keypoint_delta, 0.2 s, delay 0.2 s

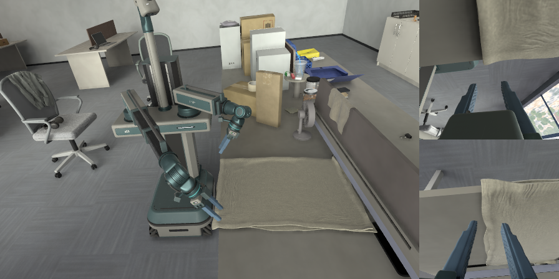R -44 761 678, 54 84 0, 18 -11 98, 39. L -19 762 1113, -53 85 -5, -2 -7 -100, 39. Camera 848, -6 53 85, 99 10 0

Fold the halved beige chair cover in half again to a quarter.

R503502501496502501496502501 L500501495504503499504503499
